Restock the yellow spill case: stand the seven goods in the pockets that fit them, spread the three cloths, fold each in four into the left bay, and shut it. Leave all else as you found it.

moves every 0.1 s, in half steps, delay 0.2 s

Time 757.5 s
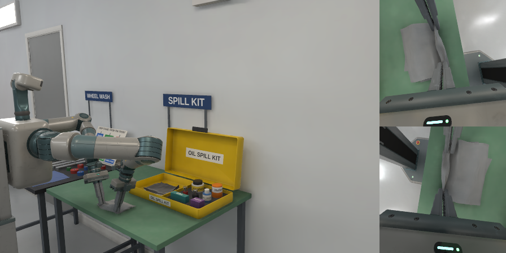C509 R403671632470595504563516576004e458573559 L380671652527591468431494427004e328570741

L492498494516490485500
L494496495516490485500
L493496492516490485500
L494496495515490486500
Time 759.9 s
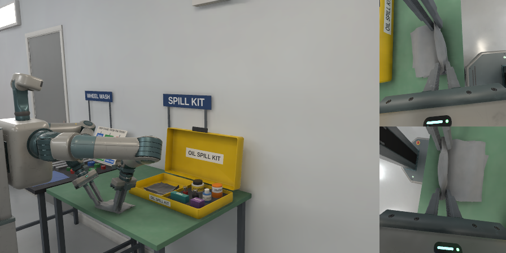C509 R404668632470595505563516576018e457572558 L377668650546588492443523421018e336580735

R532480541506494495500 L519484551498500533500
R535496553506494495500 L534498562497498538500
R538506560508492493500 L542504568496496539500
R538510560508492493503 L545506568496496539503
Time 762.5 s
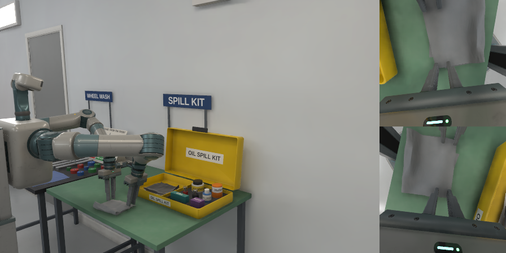C509 R418671651475596510556506583025e459571570 L387672671500600493443495418024e338563733

L497508500
hold
hold
R498502499500500500494 L497504498500500500495
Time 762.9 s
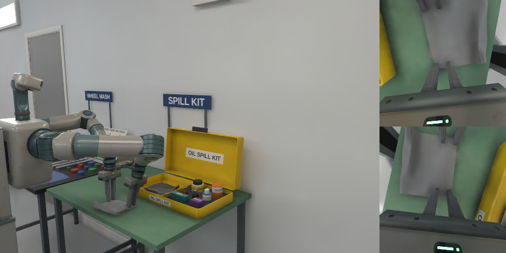C509 R418672651475596509556506583025e459572571 L387673671500600494443495418024e338565732

R497502498500500500490 L495504496500500500490
R496502495 L494504495
R493502492500500500492 L492504494500500500493
R491502488498500499492 L490504490500500500493
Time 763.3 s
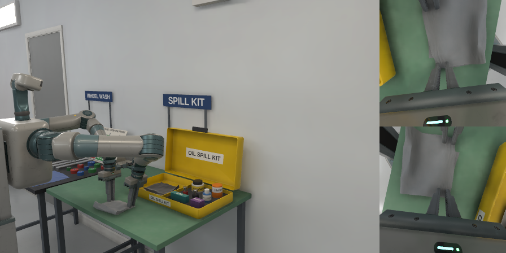C509 R418673651475596510556506583015e459572571 L387673671500600494443495418015e338565732

R489500487497500500495 L489504487500500500495
R491500488 L488504489
hold
R495500496500500500500
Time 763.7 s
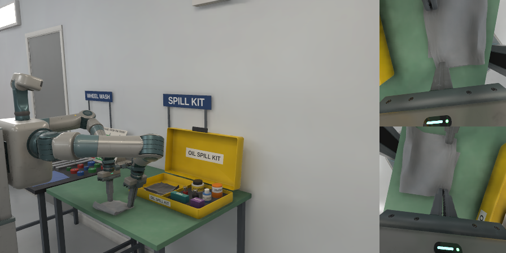C509 R418673650475596509556506583000e459573570 L386673670500600494443495418000e339565732

hold
hold
hold
hold
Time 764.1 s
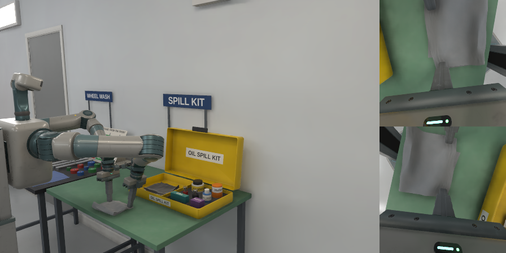C509 R417673649475596509556506583000e459573569 L385673669500600494443495418000e339565732

hold
R496494499500500500510 L497498498500500500510
R494486498500500500534 L497492498500500500534
R488478496 L498484493501500498500
R483474493501500498509 L496480489501500498509
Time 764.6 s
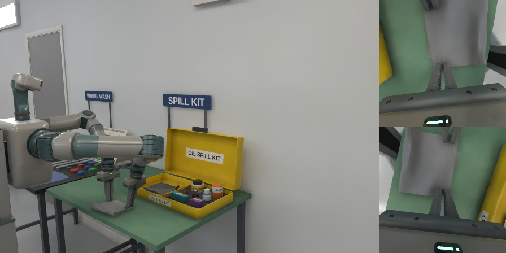C509 R417672649475596509556506583024e459573569 L385673669500600494443495418024e339565732

R482484491 L494484488
R484496491500500500500 L494496491
R489510494 L496508495
R494516498 L497514498
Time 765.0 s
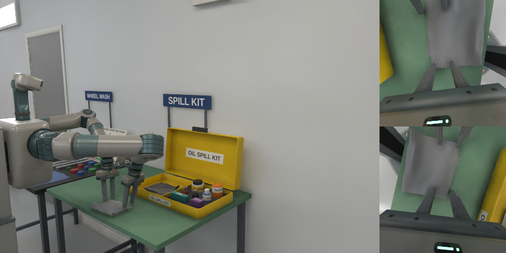C509 R415669648476597510556506583043e459571568 L385671668501600495443496418043e339563731

R496518499 L498516499
R498516499 L498514499
hold
L496506499
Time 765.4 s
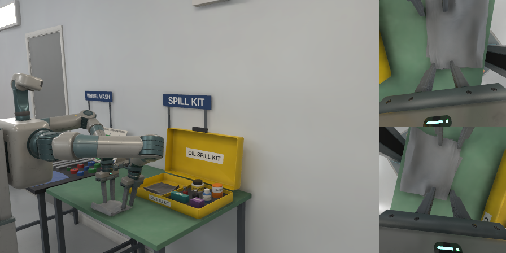C509 R414672647475596509556506583043e459573568 L385673667501600495443496418043e340564731

Le502498497
Re501496506
hold
hold
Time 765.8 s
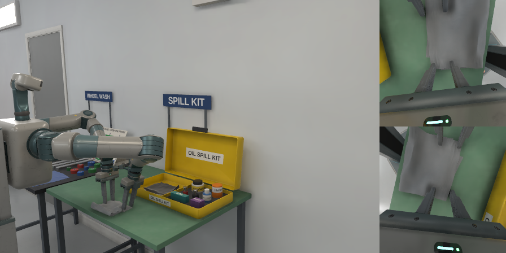C509 R415673647475596510556506583043e459573568 L385673667501600495443496418043e340565731

hold
hold
R497500500501500498494 L497506500500500500492
hold
hold
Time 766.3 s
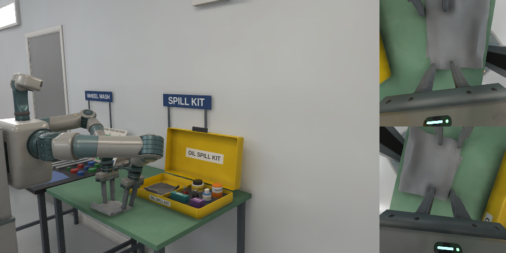C509 R415673647475596510556506583043e459573569 L385673667501600495443497418043e340563730

L496506499
hold
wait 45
R497502498500500500492 L497506500499500502495
L496506499
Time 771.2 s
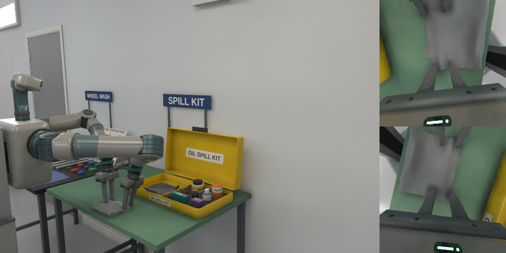C509 R414673647476596510556506583037e459572569 L385673667501600495443497418035e340563730

hold
hold
R497502500500500500495 L497506500500500500493
hold
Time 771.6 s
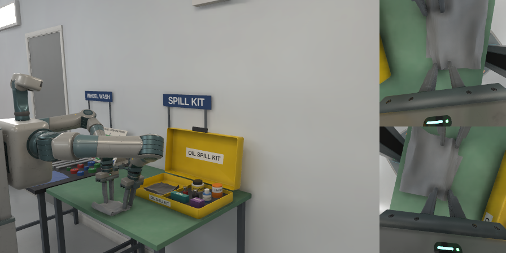C509 R414673647475596510556506583029e459572569 L385673667501600495443496418031e340564730

R497502500 L497506500
hold
R498502499500500500493 L496506499500500500493
hold
hold
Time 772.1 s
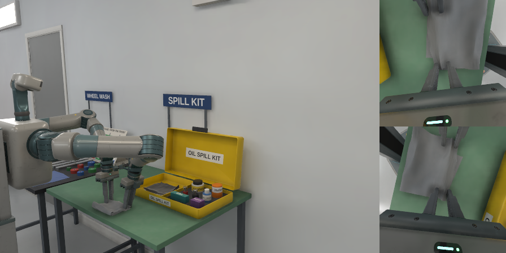C509 R414673647475596510556506583025e459573569 L385673667501600495443496418024e340564730

hold
R497502498500500500494 L496506499500500500494
hold
hold
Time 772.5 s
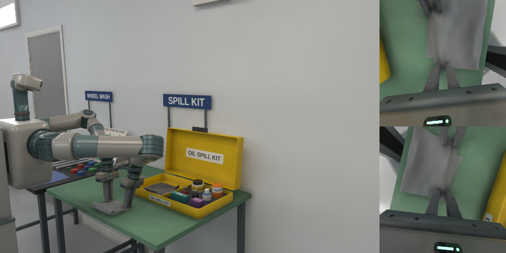C509 R414673647475596510556506583013e459573569 L385673667501600495443496418013e340564730

hold
R497502498500500500494 L496506499500500500494
R497502498500500500494 L494506498500500500494
hold
hold
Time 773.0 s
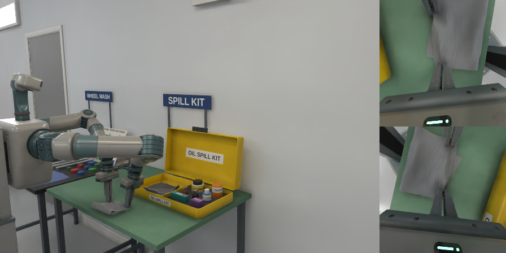C509 R414672647475596510556506583006e459573568 L385673667501600495443497418004e340563730

hold
R497504498498500499490
hold
hold
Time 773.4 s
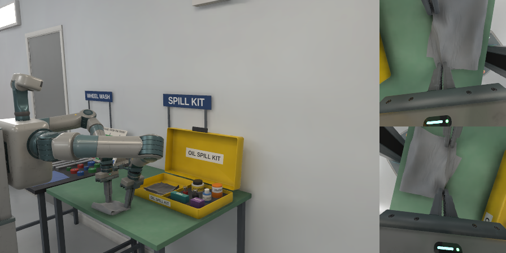C509 R414672647475596510556506583006e459573568 L385673667501600495443497418004e340563730

hold
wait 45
R495496496 L494498498
R495486494 L492488497
R492468491 L492470494500500503495
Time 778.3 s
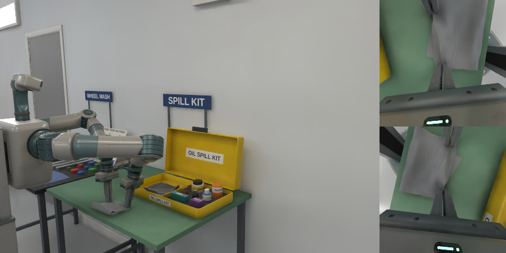C509 R414672647475596510556506583004e459573568 L385673667501600495443497418004e340563730

R491450488 L492452491
R488438486 L491440488500500500500
R488438486 L489438487
R488448489 L490448490
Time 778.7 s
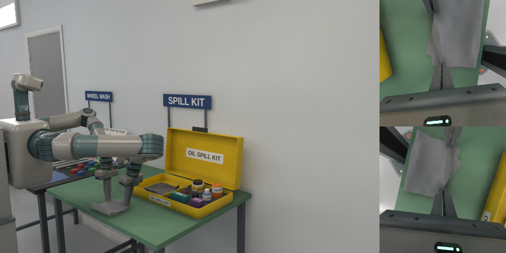C509 R414667646475596510556506583004e459571566 L384669666500600495443496418002e340561730

R493462492 L493462492
R495478496e500484497 L495478496
Re499490504
hold
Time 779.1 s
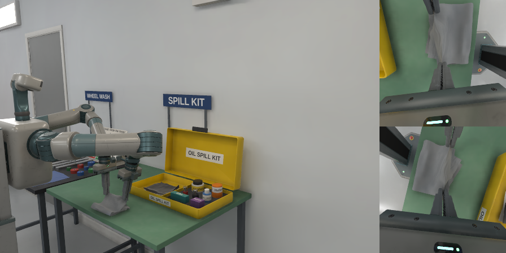C509 R412659644475596510556506583004e458567563 L383661664501600495443496418002e339555730

hold
hold
hold
L498502499500504500500
L501506498500506500500
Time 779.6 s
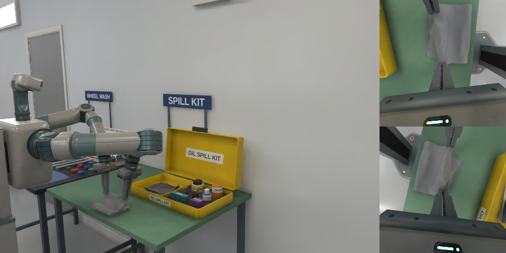C509 R412659644475596510556506583004e458566563 L383660664501600495443496418002e339554730

L504512495501512498500
L506518492501518498500
L507522490501522498500
L507522490501524498500
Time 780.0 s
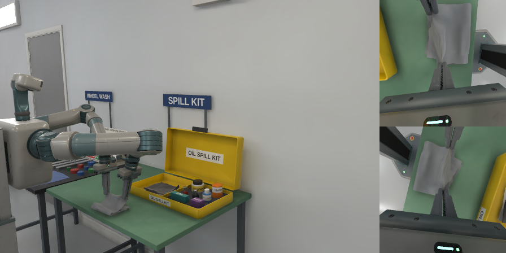C509 R412659644475596510556506583004e458566563 L383661664501600495439496421002e339555730

L507524490502524497500
L507524490502524497500
L508524489502526497500
L507524490501524498500
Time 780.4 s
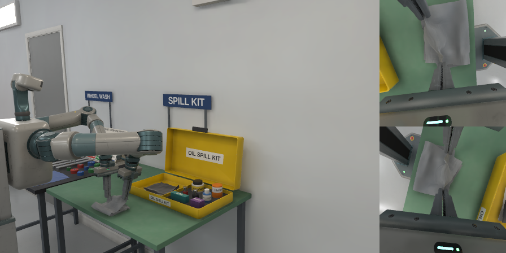C509 R412659644475596510556506583004e458566563 L385665662501600496429497429002e341558728

L507522490501522498500
L505522494501518498500e512512487
L504520495501512498500e510510490
L500520497
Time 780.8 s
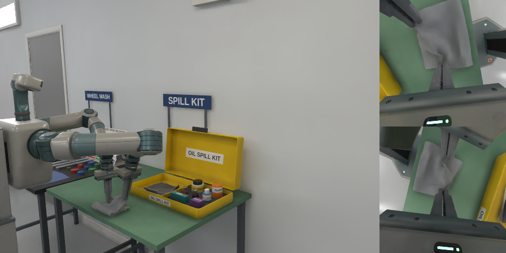C509 R412659644475596510556506583004e458566563 L387669661501600496421499439002e344562726

L498518499
L496518499
L497512500
hold
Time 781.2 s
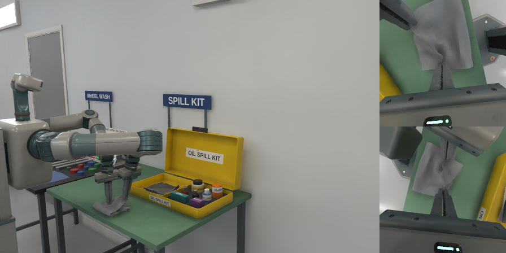C509 R412659644475596510556506583004e458566563 L387673660501600497418499442002e345563724

hold
L504508505499500502512
L508508509499500502522
L512506511
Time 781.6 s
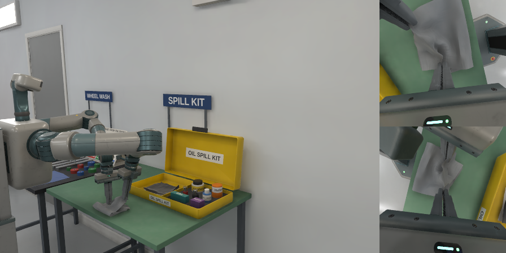C509 R412659644475596510556506583004e458566563 L387673660502600497418499442002e345564724

L512508511500500500510
L512508511
L512506511502500501510
L511506513
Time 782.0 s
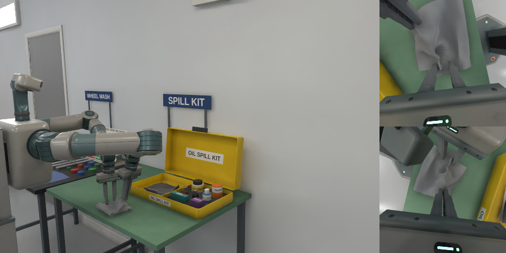C509 R412659644475596510556506583004e458566563 L389673661501600496418499443034e345565725

L510506510
L507506508
hold
hold
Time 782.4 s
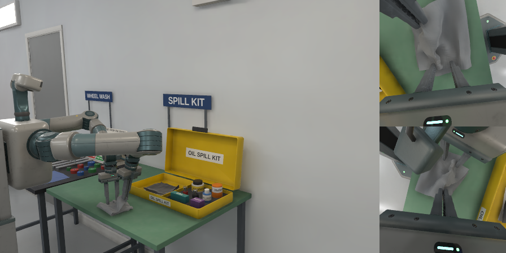C509 R412659644475596510556506583004e458566563 L391673663501600496418499443043e345565725

hold
L499506504500500500490
L502506507500500500490
L504506508500500500495
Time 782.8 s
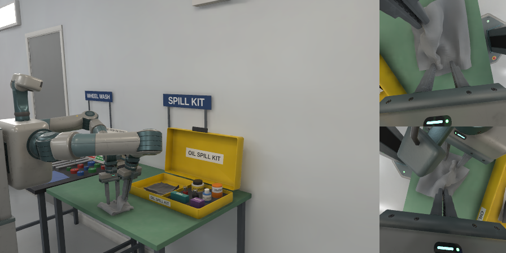C509 R412659644475596510556506583004e458566563 L392673663501600497418499443042e345565724

L506506509500498500490
L507506508
L505506506500500500497
L504506505
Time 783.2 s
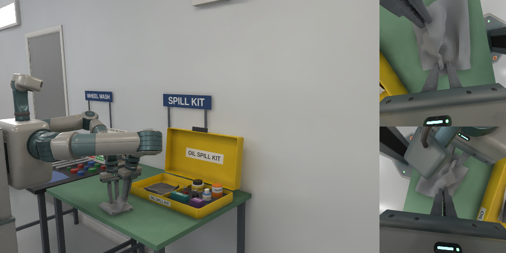C509 R412659644475596510556506583004e458566563 L393673664501600496418499443023e345565725

hold
hold
hold
L499500502500498500503
L499494502500498500506
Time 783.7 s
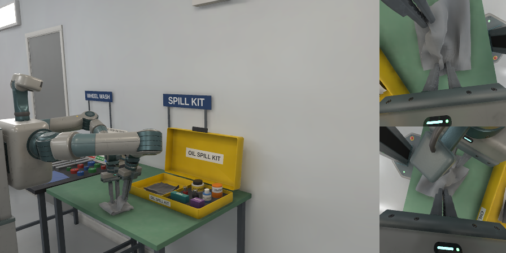C509 R412659644475596510556506583004e458566563 L394673664501600496418499443020e345566725

L502492501495500496500
L503490502490502493503
L506492505483506490500
L509494504479506487504
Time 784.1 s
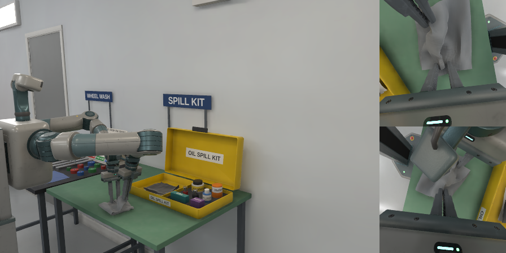C509 R412659644475596510556506583004e458566563 L394673665502600495418499443029e345565725

L510496507475508487500e454530548
L511496506473508485504e453534547
L512496507472508484500e449536549
L512494507472508484503e446544547
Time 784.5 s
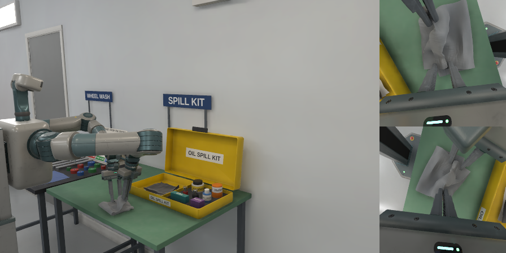C509 R412659644475596510556506583004e458566563 L396672666508598483416497446037e339568732

L511494508475508484500
L508494506478506486500
L506498505483504490500
L504496501488504493500
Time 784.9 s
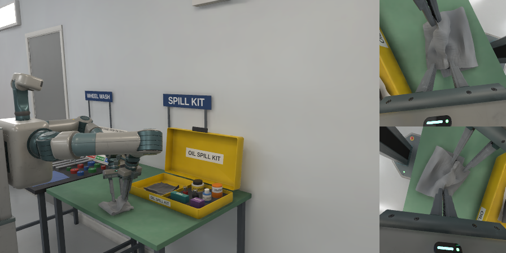C509 R412659644475596510556506583004e458566563 L398671667514594468413496451040e331574740

L502498501
hold
hold
hold
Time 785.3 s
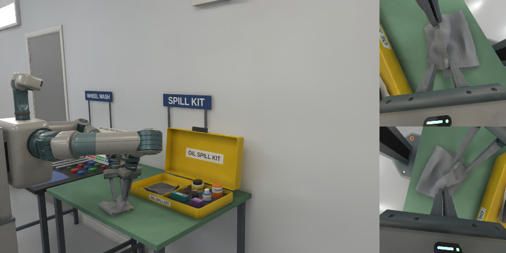C509 R412659644475596510556506583004e458566563 L399671667517591461412496453040e326579743

L498498499501502498500
L498500499500504500500
L501500498500508500500
L501500498500510500500
L501500498500510500500
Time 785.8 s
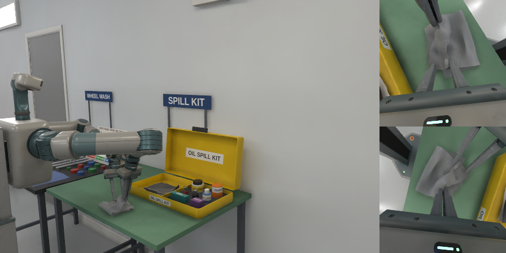C509 R412659644475596510556506583004e458566563 L400671667516591461411496454040e326579743

L501502498500510500500
L501504498498510499500
L500506497498508499500
L500508500
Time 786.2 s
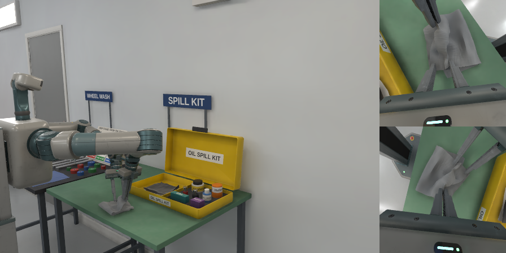C509 R412659644475596510556506583004e458566563 L400671667514591460409496459040e327581742

L498508499
L498508499
hold
hold
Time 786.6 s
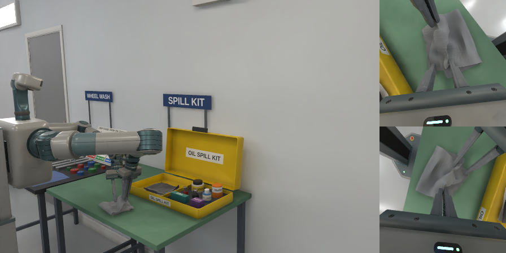C509 R412659644475596510556506583004e458565563 L401672667513590459408496462040e327582742

L497508500502500501493
hold
hold
hold
